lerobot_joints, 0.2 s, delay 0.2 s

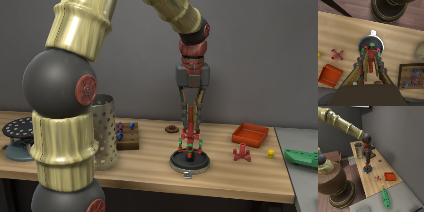R joints 38 3 22 96 0 58 147, 441 -323 145, 0 0 -100, 9 100 0, 16. Torso joints 124. Base. Camera -527 -82 606, 91 -14 -38, -15 -99 0
{"j1.pos": 38.3, "j2.pos": 3.0, "j3.pos": 22.0, "j4.pos": 96.3, "j5.pos": 0.1, "j6.pos": 58.4, "j7.pos": 146.9, "grip.pos": 12, "t1.pos": 123.5, "forward.pos": 0.0, "left.pos": 0.0, "turn_left.pos": 0.0}

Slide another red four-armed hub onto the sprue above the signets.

{"j1.pos": 38.3, "j2.pos": 3.4, "j3.pos": 22.8, "j4.pos": 96.7, "j5.pos": 0.1, "j6.pos": 56.7, "j7.pos": 146.9, "grip.pos": 7, "t1.pos": 123.5, "forward.pos": -0.1, "left.pos": 0.0, "turn_left.pos": 0.0}
